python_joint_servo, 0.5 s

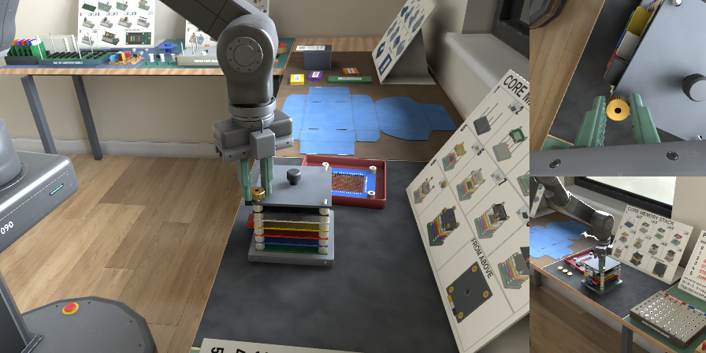R joints -10 47 79 0 53 60, 604 32 882, 0 0 -100, 76 65 0, 23. Torso joints 453. Base. Camera 789 -516 1241, -26 83 -50, 96 27 -4
arm.servo_j([-0.176, 0.826, 1.388, 0.005, 0.929, 1.041])
arm.gripper.move(0.023)
torso.move(0.453)
base.move(0.000, 0.000, 0.000)

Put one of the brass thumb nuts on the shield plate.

arm.servo_j([-0.175, 0.833, 1.376, 0.004, 0.934, 2.235])
arm.gripper.move(0.000)
